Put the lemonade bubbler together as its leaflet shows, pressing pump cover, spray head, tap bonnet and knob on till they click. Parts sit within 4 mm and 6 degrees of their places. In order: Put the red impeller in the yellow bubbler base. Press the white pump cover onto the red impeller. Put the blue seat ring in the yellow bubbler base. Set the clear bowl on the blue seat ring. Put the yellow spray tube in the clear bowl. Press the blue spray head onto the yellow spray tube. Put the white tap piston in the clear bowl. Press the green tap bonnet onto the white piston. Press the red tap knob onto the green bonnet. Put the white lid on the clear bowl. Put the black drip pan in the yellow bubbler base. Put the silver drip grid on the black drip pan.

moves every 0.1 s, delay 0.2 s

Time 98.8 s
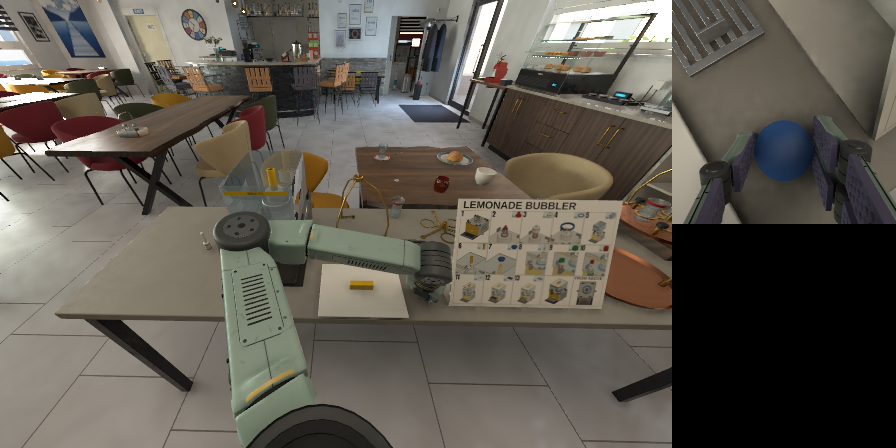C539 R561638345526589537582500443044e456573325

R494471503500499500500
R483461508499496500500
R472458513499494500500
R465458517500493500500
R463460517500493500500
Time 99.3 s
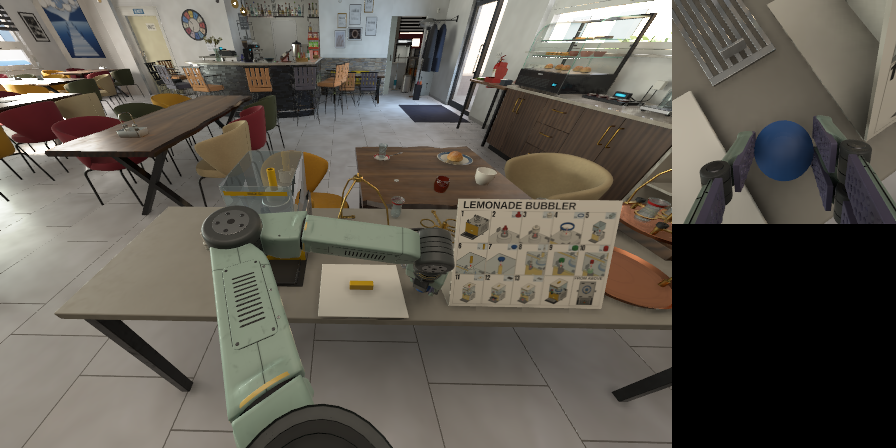C539 R558628346525589538583500445044e452567322

R461460518500492501500
R460461519500491501500
R460462519500491501500
R460462519500491500500
R461462518500491500500
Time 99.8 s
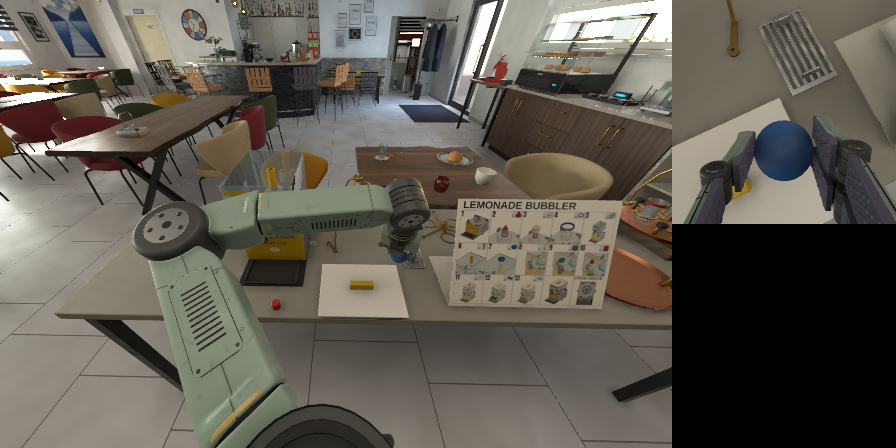C539 R539606355520589540590500456044e439558311

R460461519500491500500
R460460519500490501500
R462462519500489501500
R462461519500488500500
R463461519501488500500
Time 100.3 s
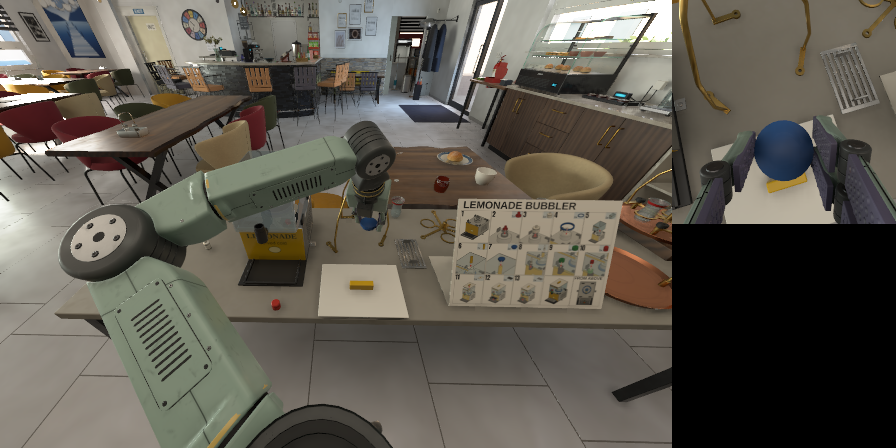C539 R518586365513589543596500472044e431551300

R462460519501486501500e502485492
R463459519500485501500e506482494
R463459519500484501500e508481496
R462459520501484501500e510489504
R460463521501484501500e510493506
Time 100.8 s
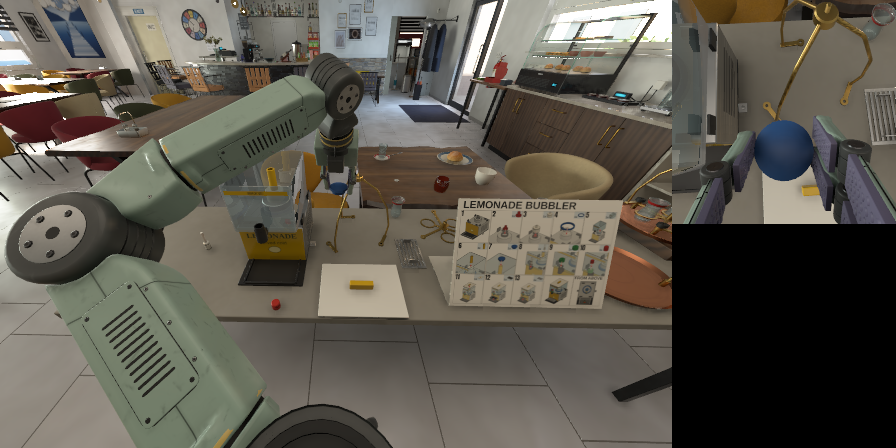C539 R498565374503589545600500495044e431543294

R458470522500485500500
R453477523500486501500
R451487522501489501500
R449502523501494501500
R451516521
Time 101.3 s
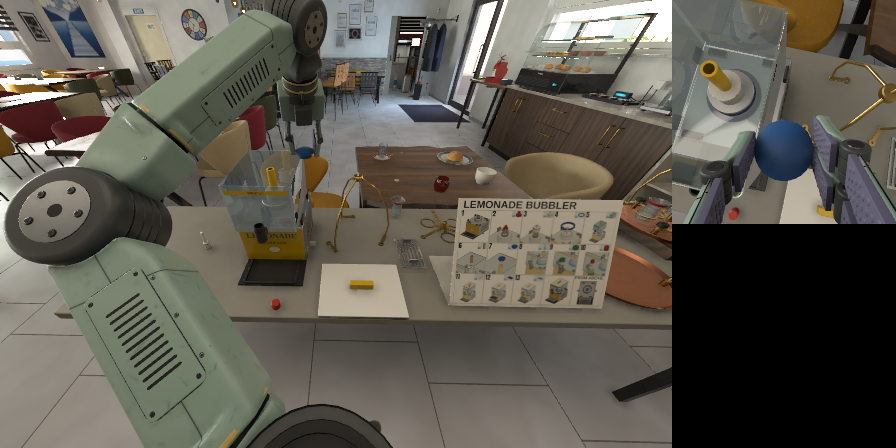C539 R476547385491590543598500522044e436537296

R458526517501499501500
R469529513
R483527508
R495521503500500500500
R499513500
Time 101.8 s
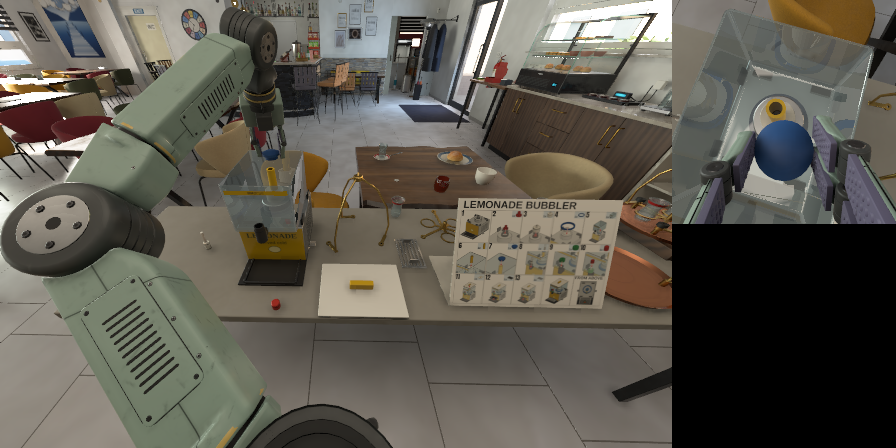C539 R454554395487589543596500528044e431542295

R500508499
R500504500
R501502500
R501501500
hold
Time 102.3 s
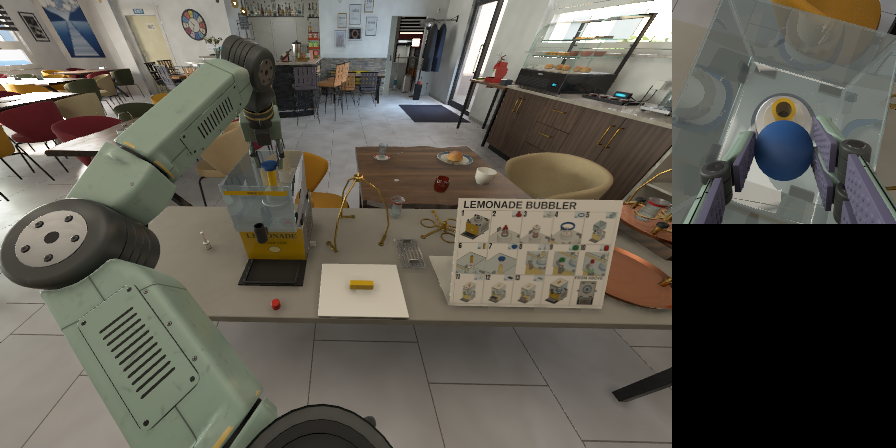C539 R452561396487589543596500528044e429546294

hold
hold
R498502508504500501500
R495504516508500502500
R493507519510500502500
R494507516509500502500
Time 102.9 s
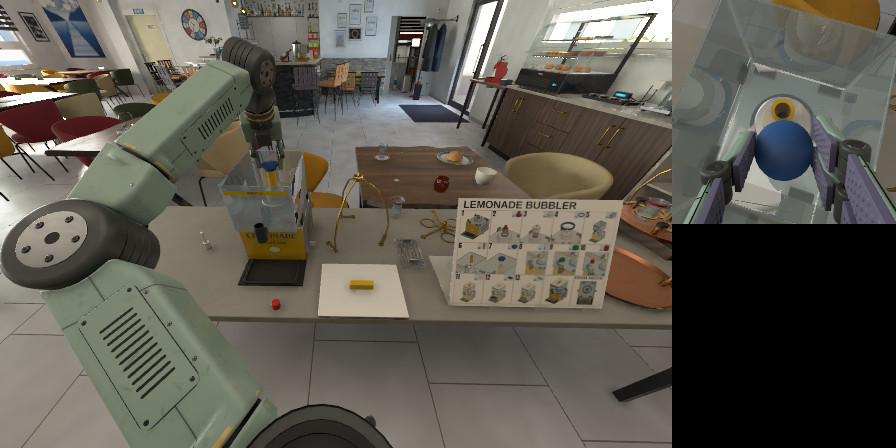C539 R452562397487588545596500528044e428546294

R497507509
R499506504502500501500
R499504503
R498501505
R499501505497500499500
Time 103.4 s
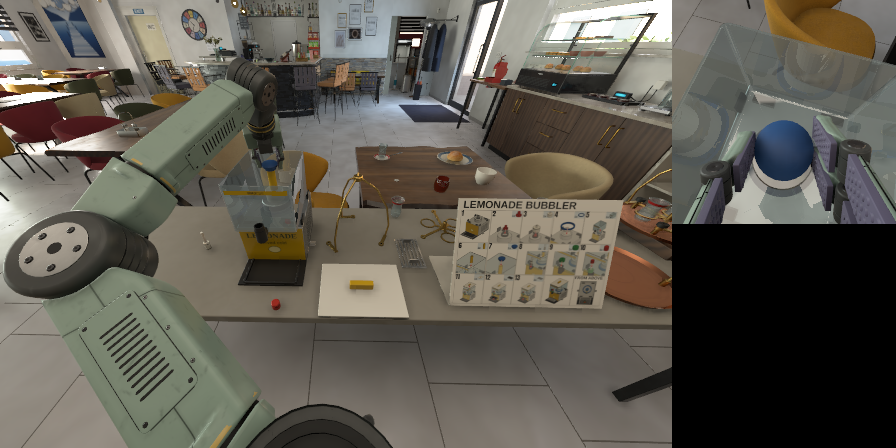C539 R450565403484582555596500528044e426550293

R499502503493500498500
R500503501491500497500
R500505500491500497500
hold
hold
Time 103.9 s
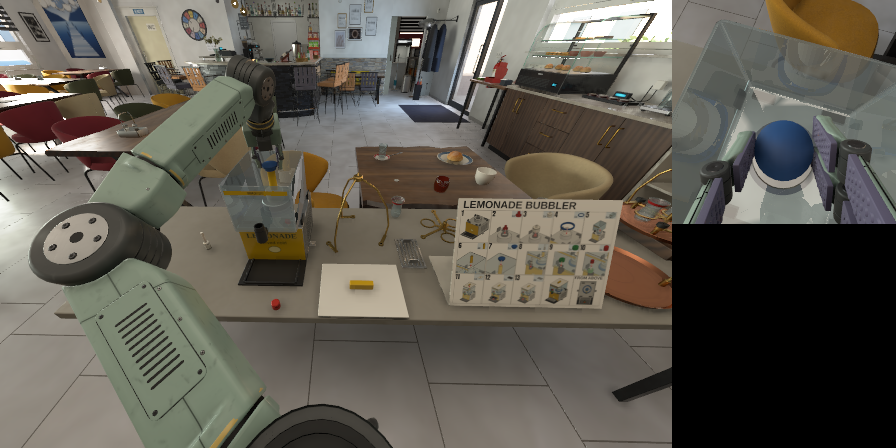C539 R449566405487587548596500528044e430549298

hold
R500507501
R500512501
R500514502499500500500
R499516503
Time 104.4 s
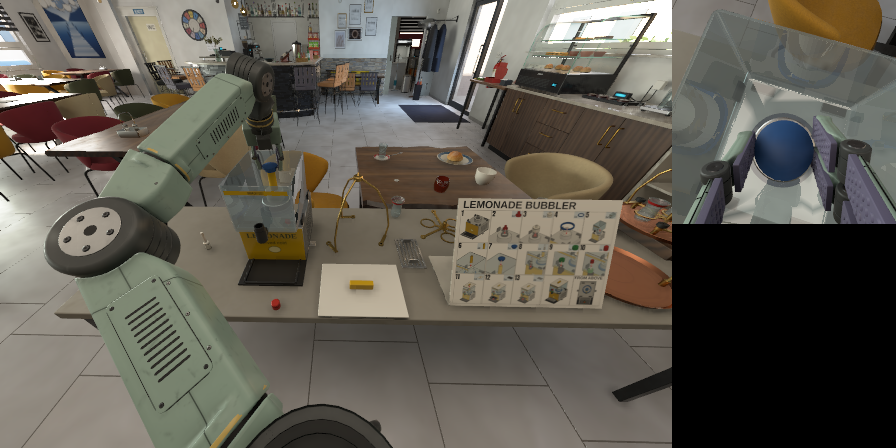C539 R449567405488589544596500528044e431549299

R499515503
R499516503
R499517504
R499516503
R500512502
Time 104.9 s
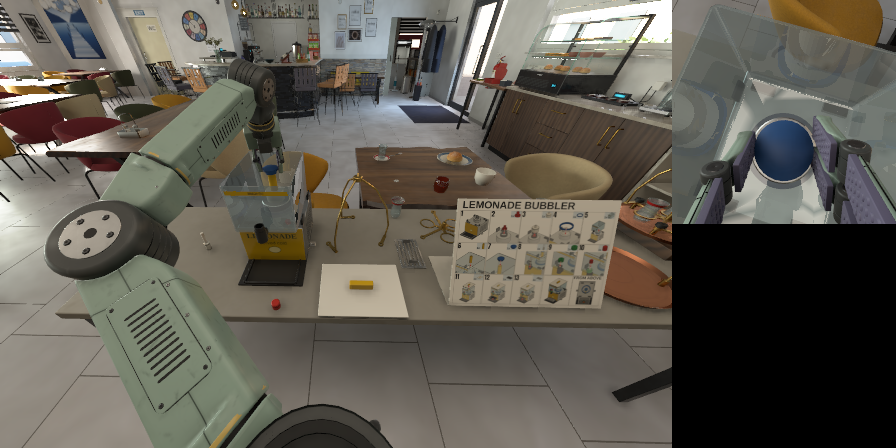C538 R449568406487588545596500528044e430550300

R500507501
R500503500
R500500500
R500497500
R501494500
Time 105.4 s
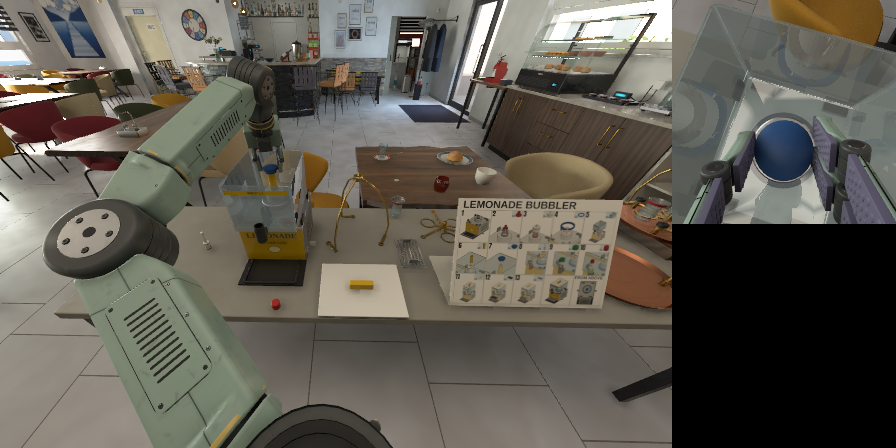C539 R449568405487589544596500528044e431549299

hold
hold
R500503500
R500506500
hold
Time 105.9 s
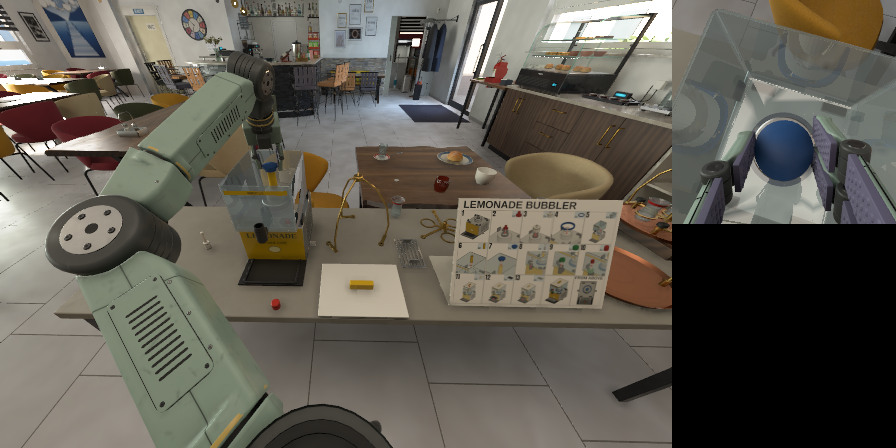C539 R449567405487589544596500528044e432548299

hold
hold
R500500500500500500518
hold
hold
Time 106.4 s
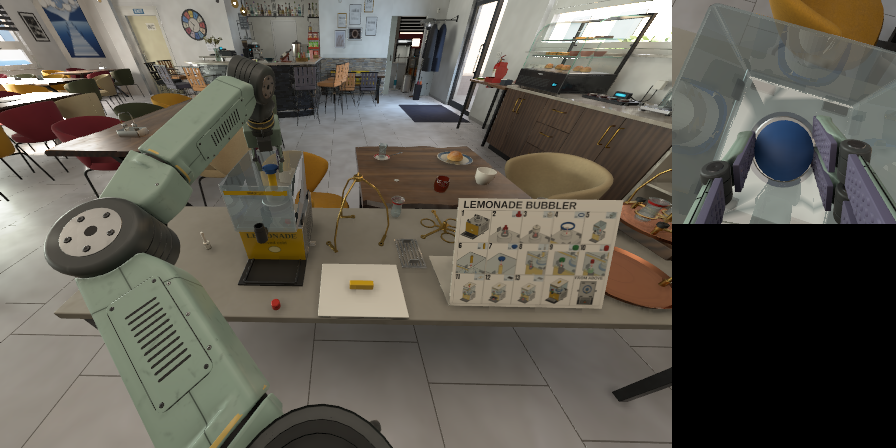C539 R449568405488589544596500528044e431549299

hold
hold
hold
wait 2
R500485500
R498470499e510488504
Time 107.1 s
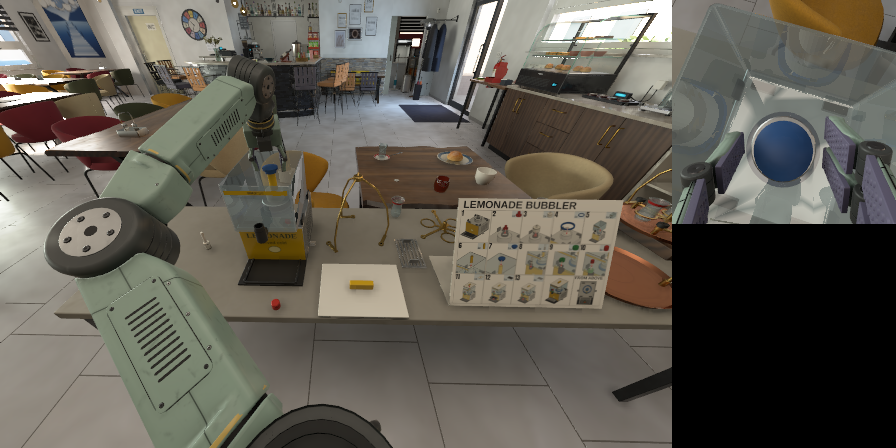C539 R449568405487589544596500528062e431549299

R488459498501499500500
R473461497501496500500
R458471496502494501500
R448482495503493502500
R442493495504492502500
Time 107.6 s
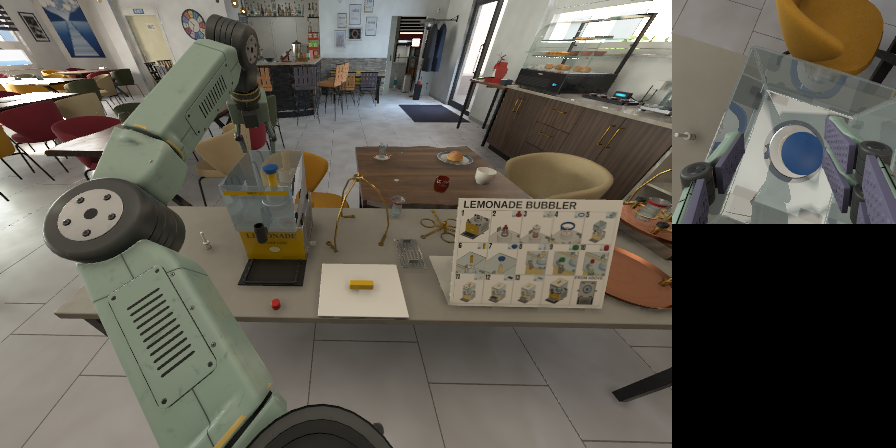C539 R442552404486589544595499531062e435543300

R443500495504492501473
R444509494503493501500
R447519494502494502500
R456533495502495502500
R466543496502495501500
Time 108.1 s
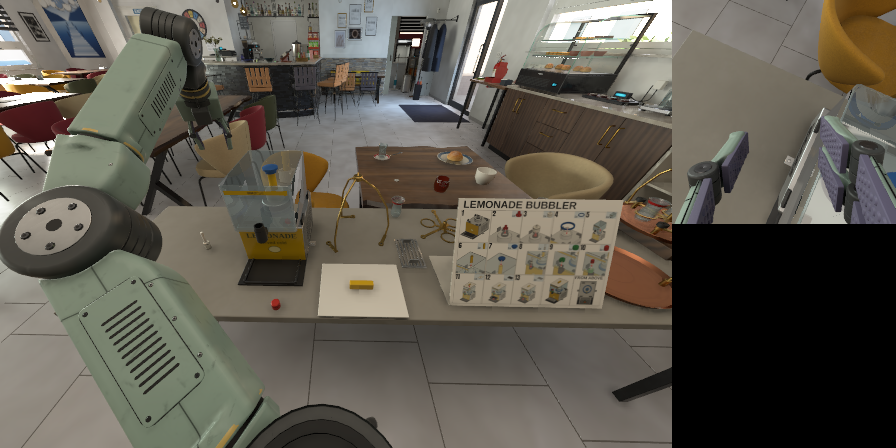C539 R413551401479586547591499542052e431542294

R472549495502496501500
R474551494502496501500
R476552493502495501500e480531484
R477552494502495501500
R477554494502495501500
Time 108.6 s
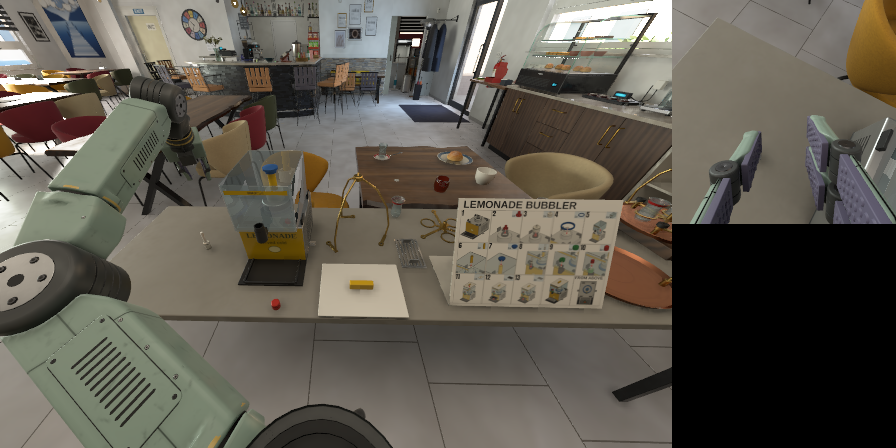C539 R396575398473584547587500550035e420554286

R477553493502495501500
R478551493502495501500
R481550494502496502500
R487543496501497501500
R493533498
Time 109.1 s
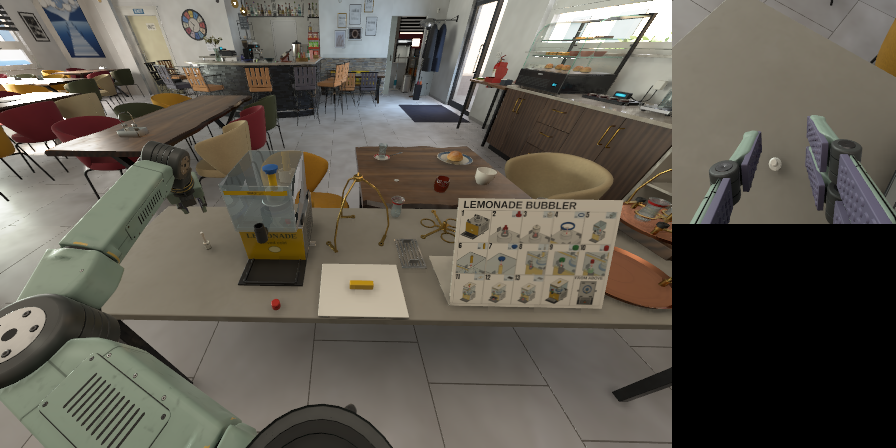C539 R384602395467582547582500558035e412570278

R497517499500499500500
hold
R501501500
hold
hold
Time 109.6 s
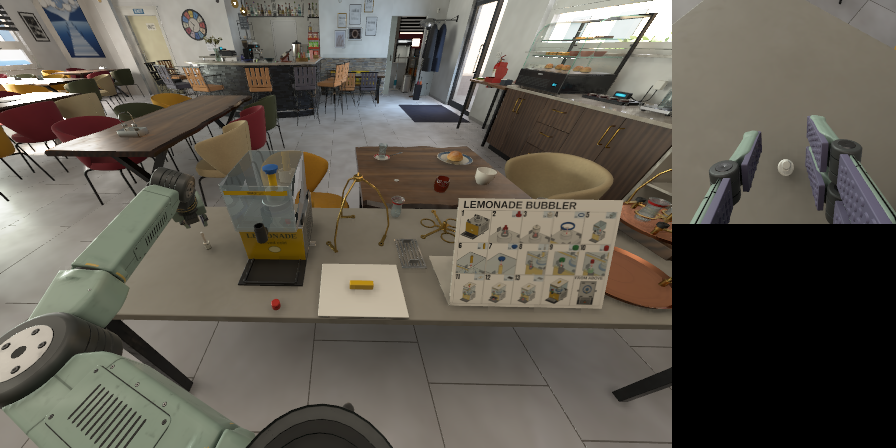C539 R382613394465581547580500560035e411577276

hold
R503507497
R505515495
R505521495
R503521497
R501520499
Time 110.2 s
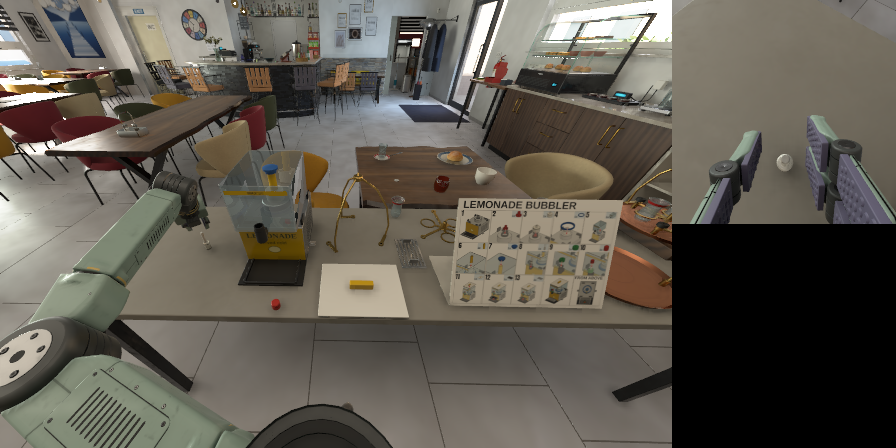C539 R383617393465581547580500560035e410579275

R500518499
R500510500
hold
R500500500
hold
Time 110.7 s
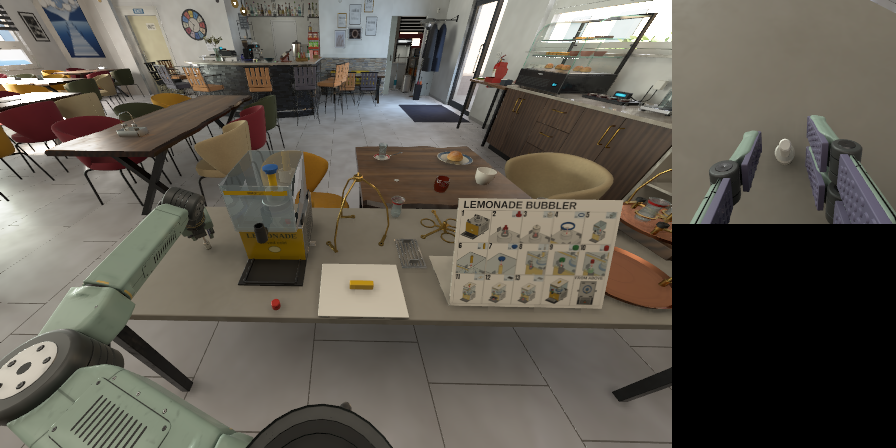C539 R384626392465581547580500560035e410583273

hold
hold
R500500500500500500464
hold
hold
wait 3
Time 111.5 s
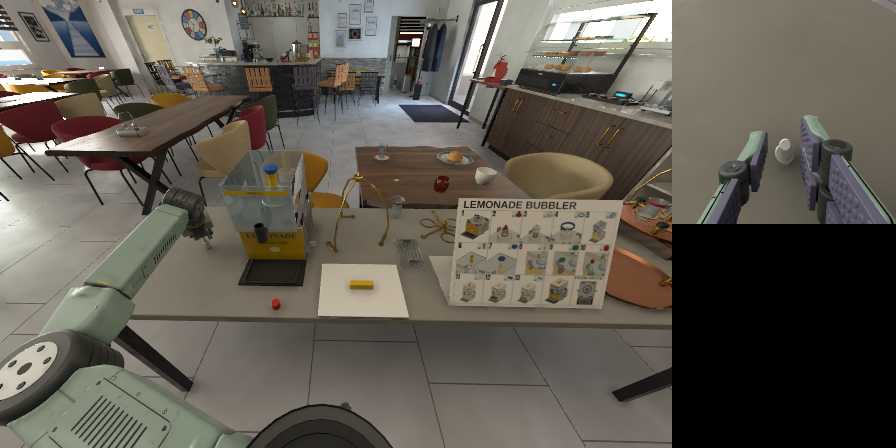C539 R384626392465581547580500560022e410583273

hold
hold
hold
hold
R500492500
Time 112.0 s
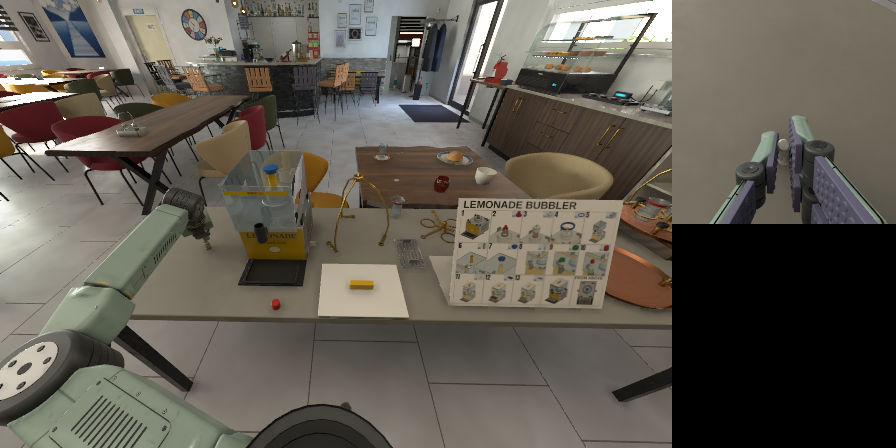C539 R384626392465581547580500560008e410583273

R500479500
R502466495500503500500
R505459484500507500500
R508460472500511500500
R511466462500516500500
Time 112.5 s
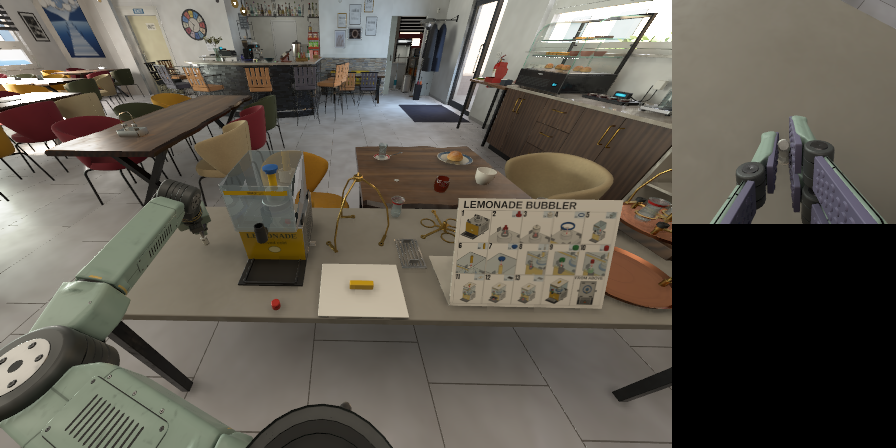C539 R384618392466581548581500558007e410579273

R515475458499518500500
R518477456499518499500
R523476458499516499500
R529475461499514499500
R535475467499510499500e500498474
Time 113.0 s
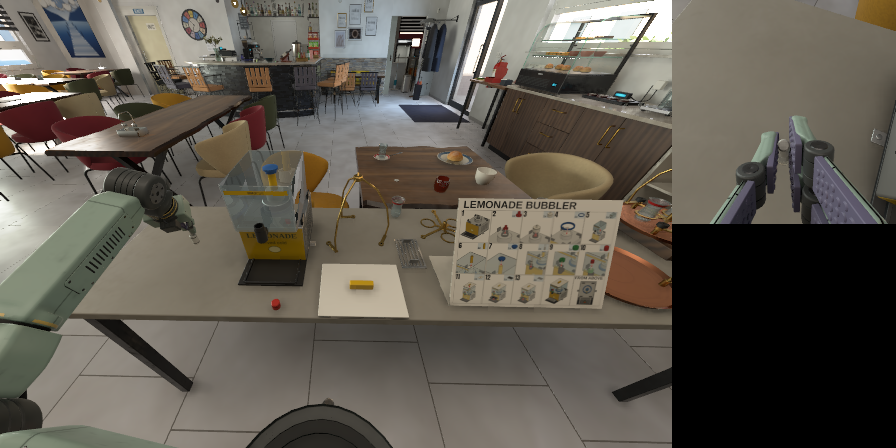C539 R391601373479581555594501535007e405575252

R539475473499507499500e501494480
R542475477500505500500
R544474479500505500500
R545475481499507499500
R546474484499509499500
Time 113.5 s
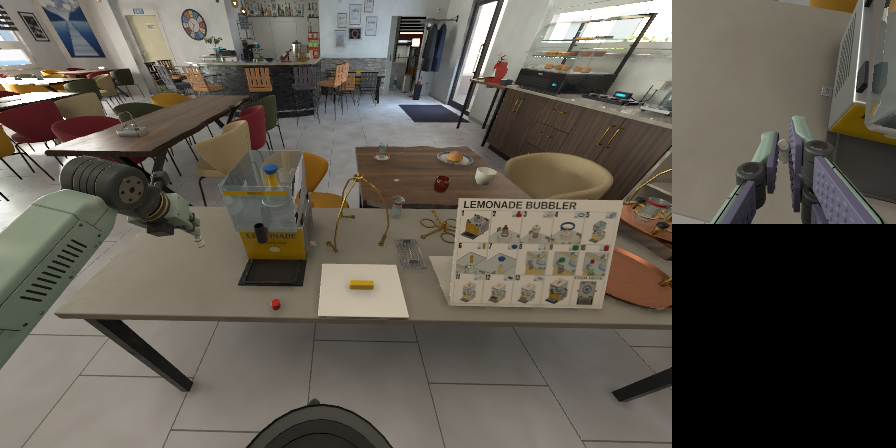C539 R409588356488580558598501519007e406572237

R547473485499512499500
R547474487500515499500
R545476490500516499500
R539480495500514500500
R530487500499511500500
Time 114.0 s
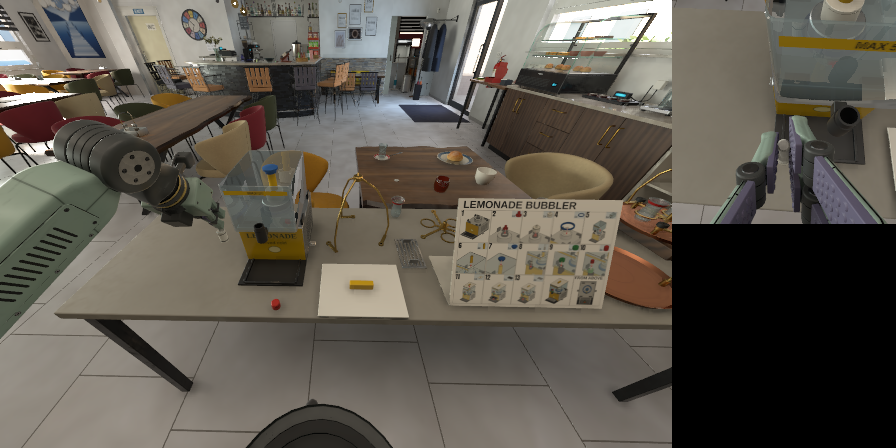C539 R433574348499581559600501501007e407565235

R518496506499506499500
R508502509500503499500
R502503507
R500502504
R500501502
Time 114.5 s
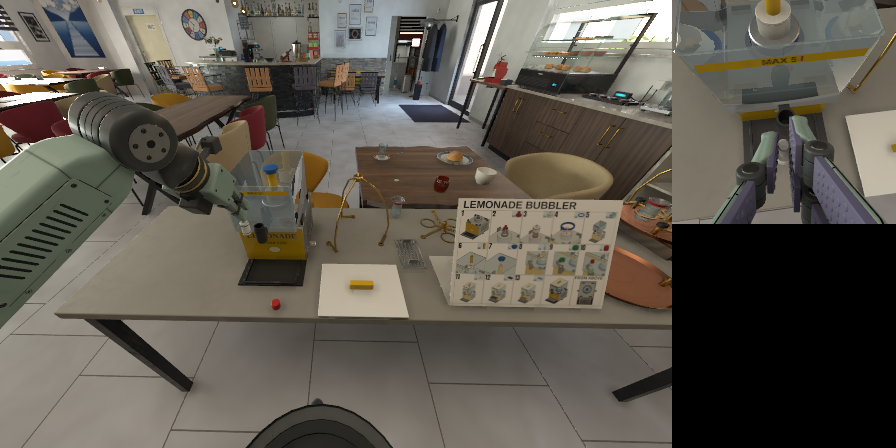C539 R445569348508581558599500485007e407563241

hold
R500500501
hold
hold
hold
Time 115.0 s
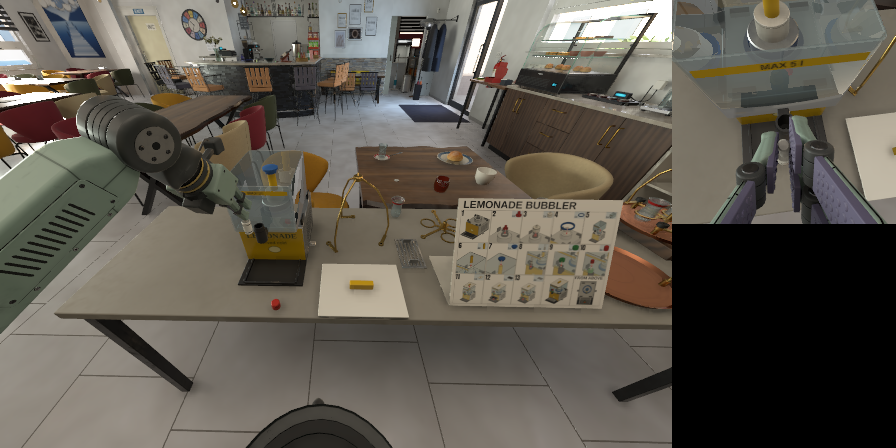C539 R446569350509581558599500485007e407563242

R502502512
R505504524
R506507528
R505509522
R502508512
R501507504
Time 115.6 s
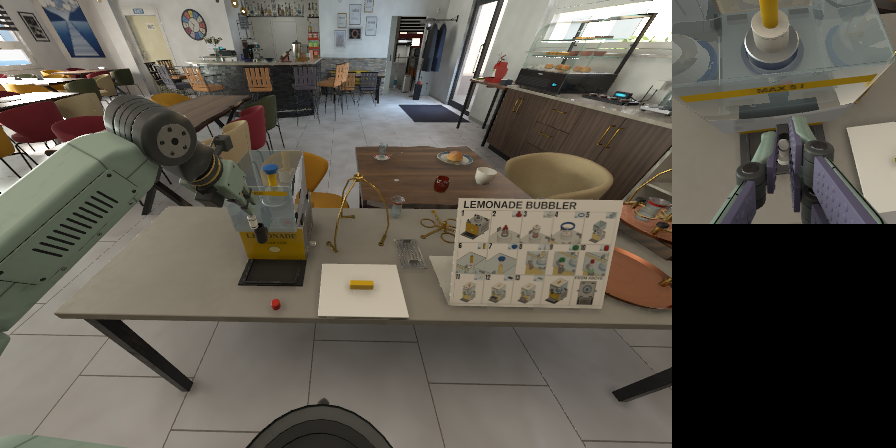C539 R447571357509581557599500485007e407561249

R500506500
R500505499
hold
R500502500
hold
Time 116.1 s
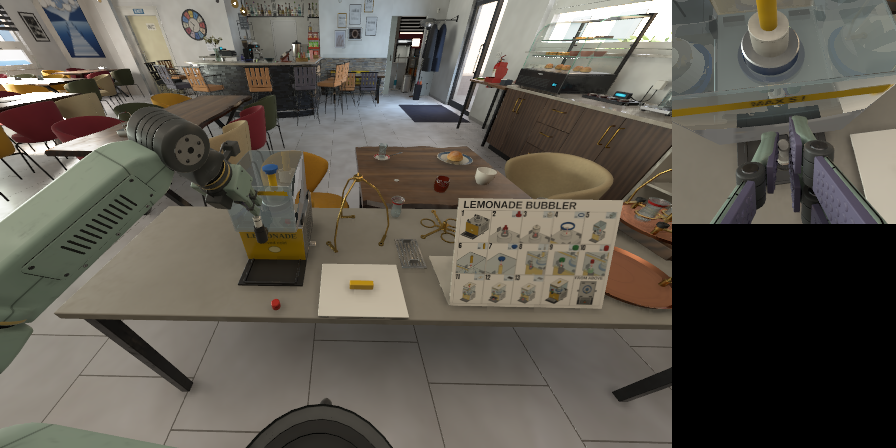C539 R448575360509581558599500485007e407563251

R500500500
R500500500
R500506500
R500513500
R500516500
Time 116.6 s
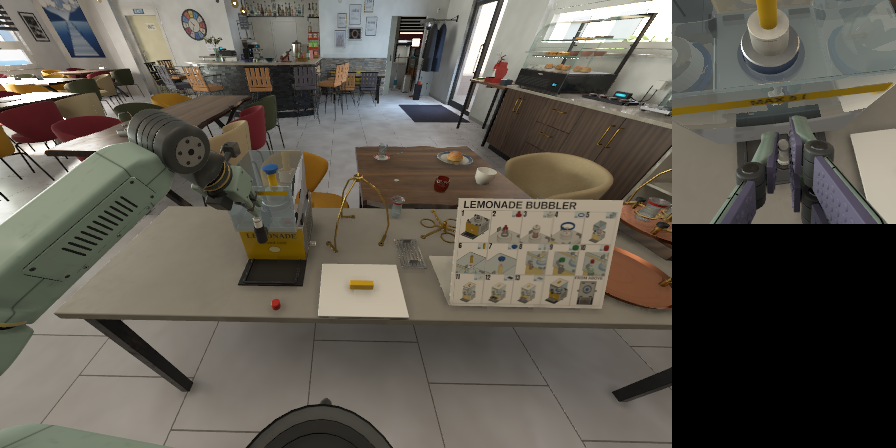C539 R448575360509581558599500485007e407563250

R500516500
R500515500
R500512499
R500507499
hold
